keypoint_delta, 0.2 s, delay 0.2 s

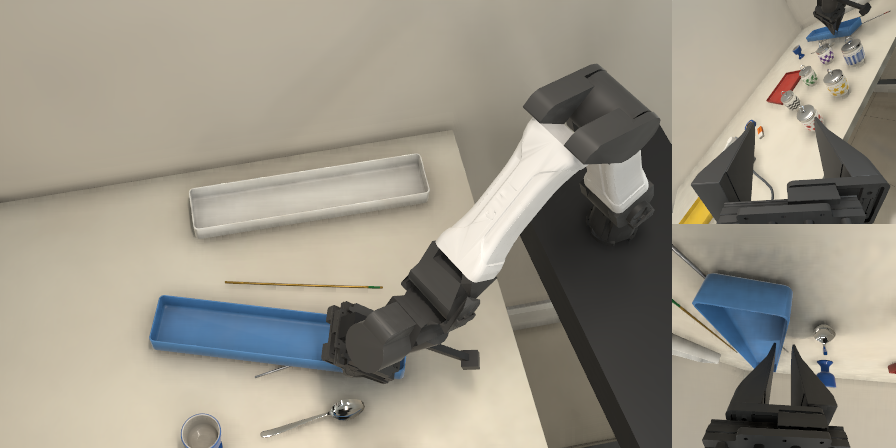R 13 1288 537, -63 77 11, -12 5 -99, 20. L 357 1147 77, -89 24 39, 46 54 71, 75. Camera 1329, -1 86 50, 100 1 0

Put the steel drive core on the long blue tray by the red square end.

R505511503497499496495495496
